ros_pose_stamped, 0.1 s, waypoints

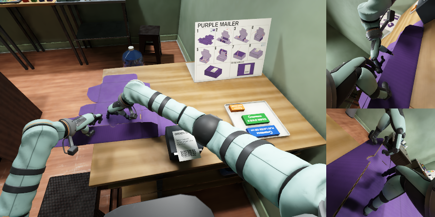R 532 111 831, 6 0 -100, 22 97 1, 61, tips 12 -11 103, 13 89 104, 5 36 63. L 473 187 867, 20 -16 -97, -77 58 -25, 18, tips 15 -18 91, 14 -59 92, 5 -37 62. Base. Head -10 46. Camera 122 -13 1387, 61 -12 -78, -17 -99 2
right_pose: {position: {x: 0.5320, y: 0.1111, z: 0.8306}, orientation: {x: 0.112, y: 0.993, z: 0.003, w: 0.028}}
right_gripper: {position: 0.0610}
right_thumb: {thumb_x: 0.0120, thumb_y: -0.0108, thumb_z: 0.1030}
right_index: {index_x: 0.0130, index_y: 0.0893, index_z: 0.1036}
right_middle: {middle_x: 0.0053, middle_y: 0.0363, middle_z: 0.0627}
left_pose: {position: {x: 0.4731, y: 0.1872, z: 0.8674}, orientation: {x: -0.441, y: 0.888, z: -0.115, w: 0.055}}
left_gripper: {position: 0.0177}
left_thumb: {thumb_x: 0.0151, thumb_y: -0.0177, thumb_z: 0.0907}
left_index: {index_x: 0.0142, index_y: -0.0591, index_z: 0.0916}
left_middle: {middle_x: 0.0052, middle_y: -0.0368, middle_z: 0.0622}
base: {forward: 0.0000, left: 0.0000, turn_left: 0.000}
head: {pan: -0.173, tilt: 0.802}

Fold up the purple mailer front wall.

right_pose: {position: {x: 0.5313, y: 0.1107, z: 0.8241}, orientation: {x: 0.120, y: 0.992, z: 0.008, w: 0.026}}
right_gripper: {position: 0.0468}
right_thumb: {thumb_x: 0.0177, thumb_y: -0.0023, thumb_z: 0.1059}
right_index: {index_x: 0.0140, index_y: 0.0864, index_z: 0.1046}
right_middle: {middle_x: 0.0054, middle_y: 0.0363, middle_z: 0.0626}
left_pose: {position: {x: 0.4573, y: 0.1870, z: 0.8753}, orientation: {x: -0.441, y: 0.889, z: -0.115, w: 0.055}}
left_gripper: {position: 0.0194}
left_thumb: {thumb_x: 0.0121, thumb_y: -0.0147, thumb_z: 0.0916}
left_index: {index_x: 0.0137, index_y: -0.0607, index_z: 0.0916}
left_middle: {middle_x: 0.0052, middle_y: -0.0368, middle_z: 0.0624}
base: {forward: 0.0000, left: -0.0001, turn_left: 0.000}
head: {pan: -0.175, tilt: 0.798}
